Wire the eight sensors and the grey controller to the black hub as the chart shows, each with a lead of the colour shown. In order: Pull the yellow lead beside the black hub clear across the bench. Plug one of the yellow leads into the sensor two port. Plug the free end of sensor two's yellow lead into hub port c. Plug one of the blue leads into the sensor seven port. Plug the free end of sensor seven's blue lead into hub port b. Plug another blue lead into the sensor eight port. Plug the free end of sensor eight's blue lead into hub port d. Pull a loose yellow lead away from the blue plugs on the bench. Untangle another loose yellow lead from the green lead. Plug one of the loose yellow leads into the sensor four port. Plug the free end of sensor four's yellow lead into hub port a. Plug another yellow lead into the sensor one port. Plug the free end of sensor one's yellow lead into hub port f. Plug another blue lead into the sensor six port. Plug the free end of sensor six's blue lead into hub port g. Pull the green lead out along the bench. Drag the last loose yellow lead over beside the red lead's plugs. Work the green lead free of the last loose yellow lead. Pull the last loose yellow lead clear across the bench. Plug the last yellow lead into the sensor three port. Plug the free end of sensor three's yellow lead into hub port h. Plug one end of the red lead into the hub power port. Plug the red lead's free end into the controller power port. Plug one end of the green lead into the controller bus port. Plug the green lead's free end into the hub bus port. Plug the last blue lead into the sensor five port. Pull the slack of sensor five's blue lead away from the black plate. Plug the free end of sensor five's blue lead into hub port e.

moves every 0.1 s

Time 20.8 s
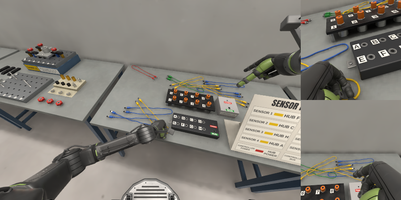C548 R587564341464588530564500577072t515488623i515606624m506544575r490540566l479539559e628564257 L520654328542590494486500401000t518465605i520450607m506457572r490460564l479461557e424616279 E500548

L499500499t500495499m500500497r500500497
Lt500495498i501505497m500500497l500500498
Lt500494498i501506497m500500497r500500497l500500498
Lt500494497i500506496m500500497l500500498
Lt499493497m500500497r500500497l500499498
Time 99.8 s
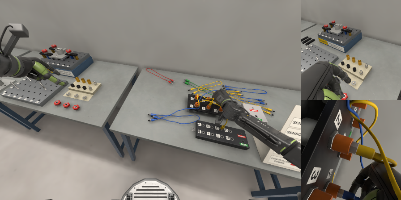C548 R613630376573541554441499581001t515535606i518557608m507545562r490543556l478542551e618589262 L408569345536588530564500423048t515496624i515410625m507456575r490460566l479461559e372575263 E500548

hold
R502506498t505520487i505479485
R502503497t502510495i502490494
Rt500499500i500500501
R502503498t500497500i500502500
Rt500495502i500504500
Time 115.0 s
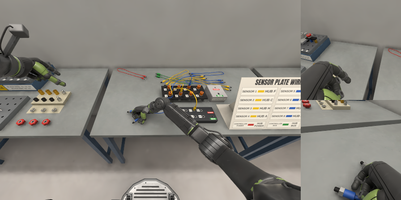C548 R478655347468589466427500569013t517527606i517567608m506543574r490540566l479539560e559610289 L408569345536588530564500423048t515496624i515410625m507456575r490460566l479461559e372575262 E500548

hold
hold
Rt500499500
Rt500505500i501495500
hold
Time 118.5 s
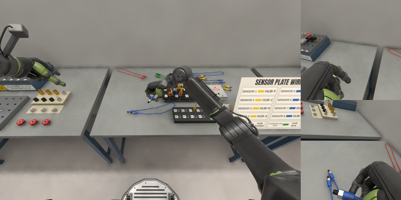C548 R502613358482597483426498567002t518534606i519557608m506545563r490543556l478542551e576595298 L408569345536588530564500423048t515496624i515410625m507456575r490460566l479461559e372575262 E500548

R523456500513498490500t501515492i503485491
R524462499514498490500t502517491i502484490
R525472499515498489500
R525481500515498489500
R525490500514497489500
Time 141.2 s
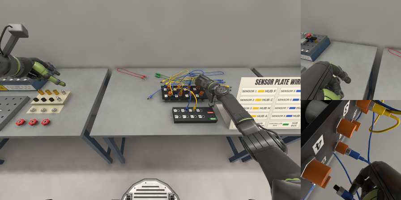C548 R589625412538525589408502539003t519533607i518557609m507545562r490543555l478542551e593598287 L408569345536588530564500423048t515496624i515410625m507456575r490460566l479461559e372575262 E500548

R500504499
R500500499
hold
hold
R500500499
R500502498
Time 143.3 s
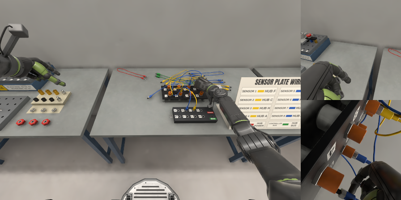C548 R588629412538525589408503539002t515534606i519557609m507545562r490543555l478542551e590600287 L408569345536588530564500423048t515496624i515410625m507456575r490460566l479461559e372575262 E500548

R500493499t506514492i502487491
Rt504509495i501491494
Rt503508496i501492495
Ri501493496
hold
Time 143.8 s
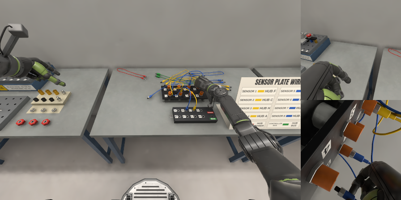C548 R588627412538525589408503539002t518534607i518557609m507545562r490543555l478542551e591599287 L408569345536588530564500423048t515496624i515410625m507456575r490460566l479461559e372575262 E500548

hold
R500499501
R499499503
R499499502
hold
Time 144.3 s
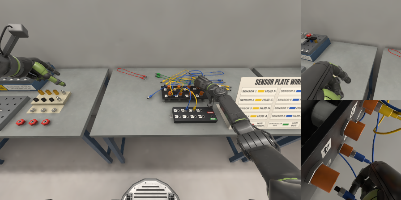C548 R588627413538525589408503539002t518534607i518557609m507545562r490543555l478542551e589599288 L408569345536588530564500423048t515496624i515410625m507456575r490460566l479461559e372575262 E500548

R500501499
R501503499
R501504499
R501503498
R500503498t502509495i502492495
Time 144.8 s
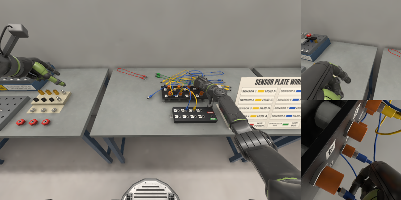C548 R588629413538525589408502539002t518534607i518557609m507545562r490543555l478542551e588600289 L408569345536588530564500423048t515496624i515410625m507456575r490460566l479461559e372575262 E500548

Rt502511495i502490495
Rt502512494i502489494
Rt502514493i502487493
Rt503515491i503486491
R501501498t503516491i503484490
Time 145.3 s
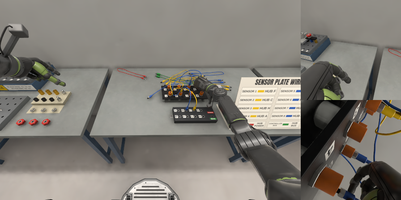C548 R588629414538525589408502539002t518535606i520557609m507545562r490543555l478542551e587600289 L408569345536588530564500423048t515496624i515410625m507456575r490460566l479461559e372575262 E500548

R501498498i501484489
R501495498
Rt503515491i503485490
Rt502510494i502489493
Rt502507496i501492495
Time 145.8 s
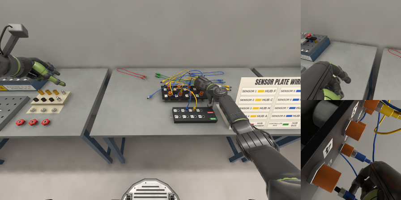C548 R588628413538525589408503539002t519534607i518557609m507545562r490543555l478542551e588599288 L408569345536588530564500423048t515496624i515410625m507456575r490460566l479461559e372575262 E500548

hold
hold
hold
R500498495
R500498493e509499495
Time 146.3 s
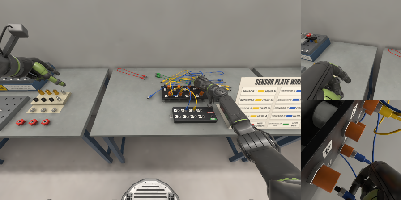C548 R588628412538525589408503539002t519534607i518557608m507545562r490543555l478542551e589600287 L408569345536588530564500423048t515496624i515410625m507456575r490460566l479461559e372575262 E500548

R500498494
hold
R499500499
R500503499
R500504499
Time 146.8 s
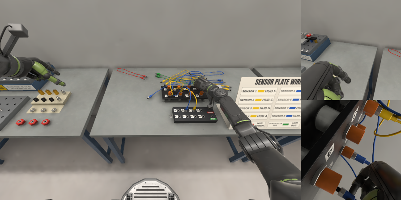C548 R588628412538525589408503539002t519534607i518557608m507545562r490543555l478542551e591600286 L408569345536588530564500423048t515496624i515410625m507456575r490460566l479461559e372575262 E500548

R500503499
Rt501510495i502491495
Rt502511494i502490494
Rt502513493i502488493
Rt503514492i503487492
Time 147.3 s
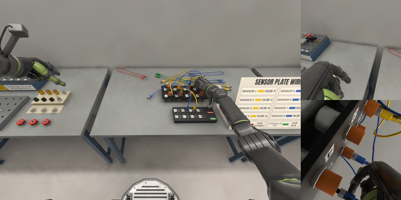C548 R588628412538525589408502539002t518534606i522557609m507545562r490543555l478542551e590600287 L408569345536588530564500423048t515496624i515410625m507456575r490460566l479461559e372575262 E500548

R501503498500500500500t502516491i501485490
Rt503516491i500484489
Ri503485490
hold
R500501499
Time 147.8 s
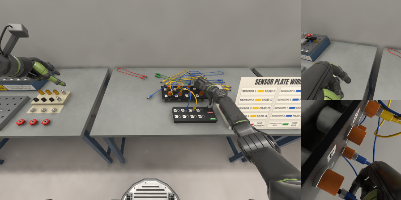C548 R588629412538525589408502539002t517534606i518557609m507545562r490543555l478542551e590600287 L408569345536588530564500423048t515496624i515410625m507456575r490460566l479461559e372575262 E500548

R501498499
R501495499
R501494499i503486491
Rt502511494i502490494
Rt502508496i501493496
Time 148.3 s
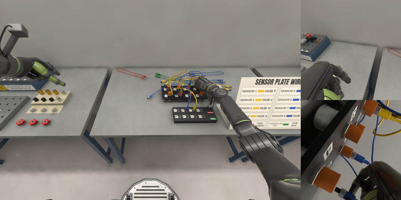C548 R588628411538525589408502539002t519534607i518557609m507545562r490543555l478542551e591600286 L408569345536588530564500423048t515496624i515410625m507456575r490460566l479461559e372575262 E500548

hold
hold
R499499501
R499499502
R499499501
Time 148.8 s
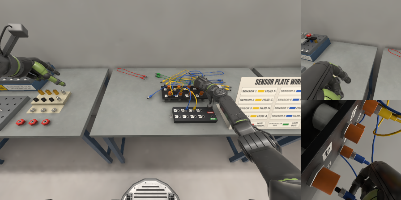C548 R588628412538525589408502539002t519534607i518557609m507545562r490543555l478542551e590600287 L408569345536588530564500423048t515496624i515410625m507456575r490460566l479461559e372575262 E500548

hold
R500500499
R501502499
R501504499
R500504499
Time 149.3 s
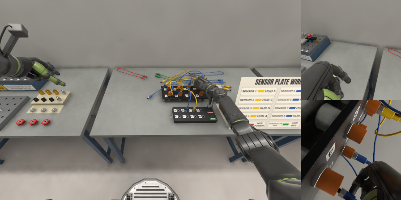C548 R588629413538524589408502539002t519534607i518557609m507545562r490543555l478542551e589600288 L408568345536588530564500423048t515496624i515410625m507456575r490460566l479461559e372575262 E500548

Rt501509496i502492495
Rt502510495i502490494
Rt502512494i502489493
Rt502513493i502487492
R501502498t503516492i503485491
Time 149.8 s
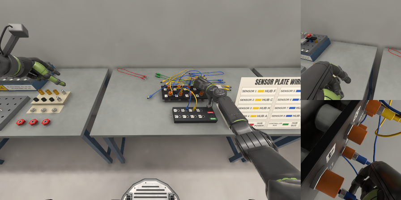C548 R587629413538524589408502539002t518534606i521557609m507545562r490543555l478542551e588600288 L408569345536588530564500423048t515496624i515410625m507456575r490460566l479461559e372575262 E500548

R501499498t503516491i503485490
R502496497i501484489
R501495498
Rt502512494i503488493
Rt501507496i501492495
hold
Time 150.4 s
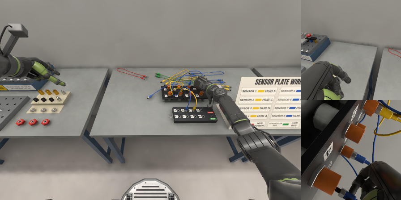C548 R588628412538525589408502539002t519534607i518557609m507545562r490543555l478542551e589600287 L408568345536588530564500423048t515496624i515410625m507456575r490460566l479461559e372575262 E500548

hold
Rt501508496i501493496
R501499498
R501499492
R501498487
R501498490
R501499496
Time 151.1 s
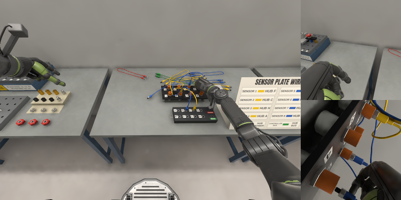C548 R588628409538524589408503539002t519534607i518557608m507545562r490543555l478542551e593600284 L408568345536588530564500423048t515496624i515410625m507456575r490460566l479461559e372575262 E500548

R500501499
R499503499
R500503499
R501503499
Rt501509496i502492496
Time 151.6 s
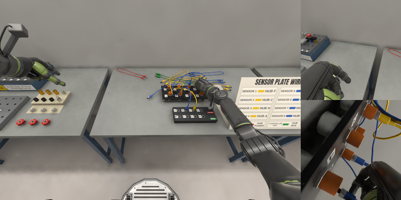C548 R588629409538524589408502539002t519534607i518557608m507545562r490543555l478542551e592601284 L408569345536588530564500423048t515496624i515410625m507456575r490460566l479461559e372575262 E500548

R500503498t501510495i502490494
Rt502512494i502489493
Rt502513493i502487492
Rt502516492i503485491
R501499498t503516491i503485490
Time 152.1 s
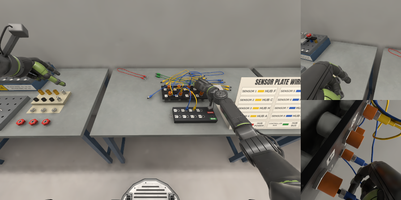C548 R588629410538524589408502539002t518534606i521557609m507545562r490543555l478542551e592601284 L408569345536588530564500423048t515496624i515410625m507456575r490460566l479461559e372575262 E500548

R502497498i502484489
R501496499i502484489
R500496499t502512494i503488493
Rt501507497i501493496
hold
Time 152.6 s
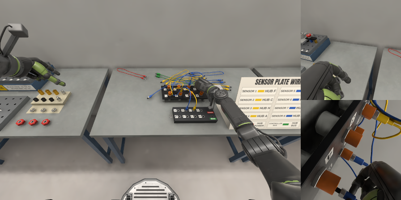C548 R588628409538525589408502539002t519534607i518557609m507545562r490543555l478542551e593601284 L408569345536588530564500423048t515496624i515410625m507456575r490460566l479461559e372575262 E500548

Rt501508496
hold
hold
hold
hold
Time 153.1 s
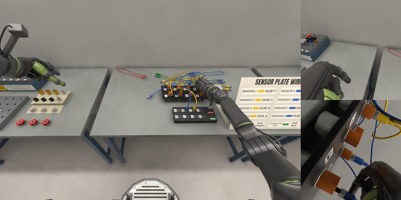C548 R588628409538525589408502539002t519534607i518557609m507545562r490543555l478542551e593601284 L408569345536588530564500423048t515496624i515410625m507456575r490460566l479461559e372575262 E500548

hold
R500500499
R500502499
R501503499
R501503499
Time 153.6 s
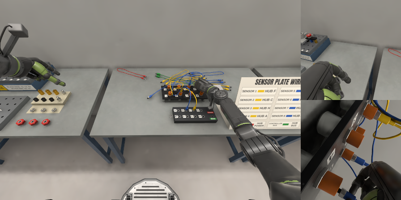C548 R588629409538524589408502539002t519534607i518557609m507545562r490543555l478542551e592601284 L408569345536588530564500423048t515496624i515410625m507456575r490460566l479461559e372575262 E500548

Ri502492495
R500503498t501510495i502490494
Rt501512494i502489493
Rt502513493i503487492
Rt502515491i503485490
R501499498t502516491
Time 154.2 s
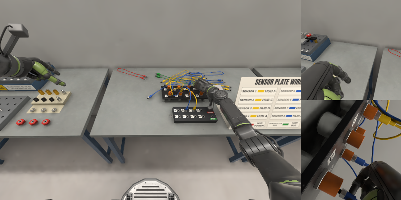C548 R588629410538524589408502539002t518534607i518557609m507545562r490543555l478542551e591602284 L408569345536588530564500423048t515496624i515410625m507456575r490460566l479461559e372575262 E500548

R500496499499500500500
R501494501495500502500t502516491e512483506
R502493503492500503500t502514492i502486491e514476511
R503495502494500502500t502512493i502488492e507484508
Rt501508496i501492495e501495503
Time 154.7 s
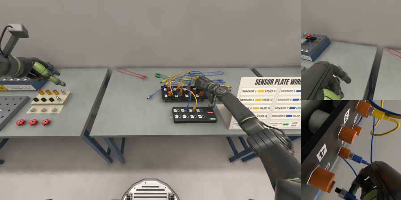C548 R588628411537533587408503539002t519534607i518557608m507545562r490543555l478542551e596594287 L408569345536588530564500423048t515496624i515410625m507456575r490460566l479461559e372575262 E500548

hold
hold
hold
R499500498
R499502498
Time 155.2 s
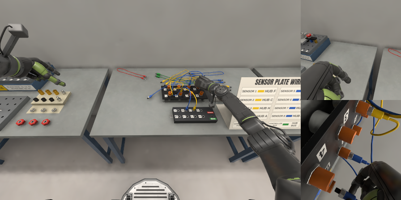C548 R588628410537533587408503539002t519534607i519557608m507545562r490543555l478542551e596594287 L408569345536588530564500423048t515496624i515410625m507456575r490460566l479461559e372575262 E500548

R500503499
R501503499
R500503499
Ri501492496
Ri501492495
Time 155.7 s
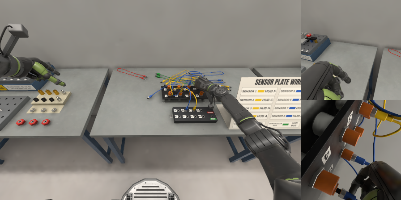C548 R588629411537533587408503539002t518534607i519557608m507545562r490543555l478542551e595596287 L408569345536588530564500423048t515496624i515410625m507456575r490460566l479461559e372575262 E500548

Rt502510495i502490495
Rt502512494i503489494
R500501498t502515492i503486491m500500501r500500501
R501502496t502521486i502479483
R502501494t503523485i501477481
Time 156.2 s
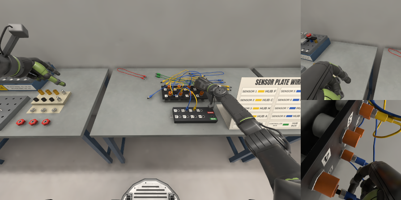C548 R588630410537533587408503539002t517535607i519557609m507545563r490543556l478542551e595596287 L408569345536588530564500423048t515496624i515410625m507456575r490460566l479461559e372575262 E500548

R501501496
R501502498t505524484r500500499
R500505498
R500508498
R500510498
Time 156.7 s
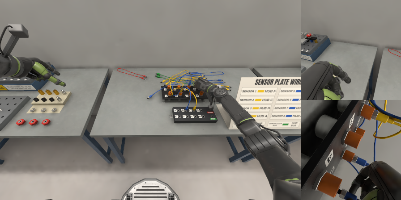C548 R588630410537532587408502539001t517535607i518557609m507545563r490543556l478542551e594597287 L408569345536588530564500423048t515496624i515410625m507456575r490460566l479461559e372575262 E500548

R501511498
R501512498
hold
R501510498
R501508498
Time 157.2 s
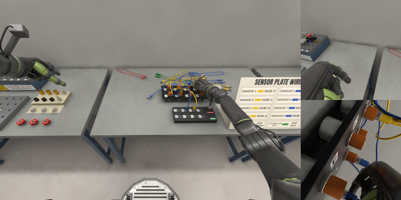C548 R588632411537532587408502539001t517535607i518557609m507545563r490543556l478542551e592598288 L408569345536588530564500423048t515496624i515410625m507456575r490460566l479461559e372575263 E500548

hold
hold
R501505498t503513493i503487492
R501503497t500501500i500499500
R501502498t500498500i500502500
Rt500496500i499504500
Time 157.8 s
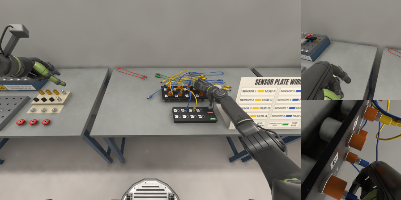C548 R588632410537533587408503538003t516534607i518558609m507545563r490543556l478542551e593598287 L408569345536588530564500423048t515496624i515410625m507456575r490460566l479461559e372575263 E500548

Rt500492500i499509499m500499503r500499502l500499501
Rt500493501m500499506r500498506l501497503
Rt501498500i500504499m500500506r500499504l500499504
Ri500500499m500500506r500499503l500499503
Ri500499500m500500505r500499505l501499505
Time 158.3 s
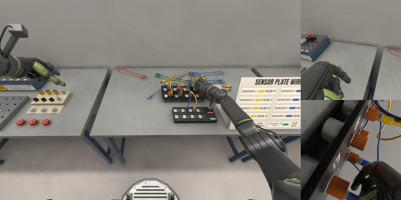C548 R588633410537533587408503539013t517528607i517566608m507544570r490541560l478540554e593598286 L408569345536588530564500423048t515496624i515410625m507456575r490460566l479461559e372575262 E500548

Ri500499500
R499495495m500500502r500500504l501500504
R496489487
R494486482l500500501
R495485484
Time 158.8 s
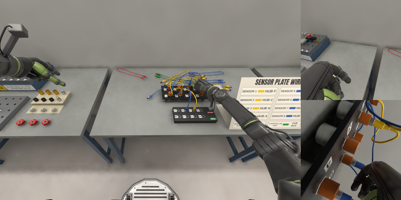C548 R586629406537533587408503539011t518529607i517566608m507544574r490540566l479539560e601594283 L408569345536588530564500423048t515496624i515410625m507456575r490460566l479461559e372575262 E500548

R495484489
R496483492
R496483492
R498482492
R498473492
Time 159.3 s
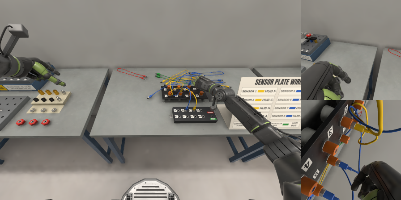C548 R584620401537533587408503538011t518529607i517566608m507544574r490540566l479539560e605594278 L408569345536588530564500423048t515496624i515410625m507456575r490460566l479461559e372575262 E500548

R498461493
R499460494
R499469495
R499482497
R500492499
